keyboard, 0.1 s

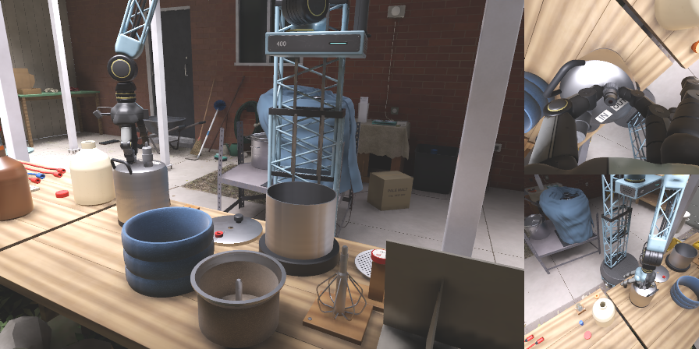R -432 281 1139, 0 100 0, -14 0 99, 23, tips 0 -26 175, 30 117 163, 0 20 177, -30 117 163. Camera 507, 0 29 96, 100 -1 0

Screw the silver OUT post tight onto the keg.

> e12 x15 index 0 -3 2 ring 0 -2 2
